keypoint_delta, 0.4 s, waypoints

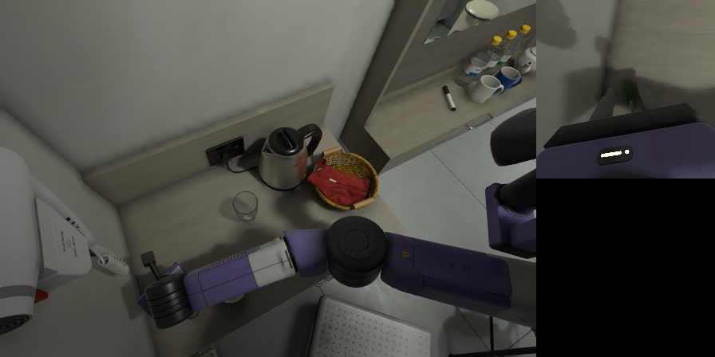R -270 764 95, -40 89 22, 64 10 76, 46. Camera 806, 2 88 47, 100 -2 0

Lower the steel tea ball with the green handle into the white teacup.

R504522502501501501502501500
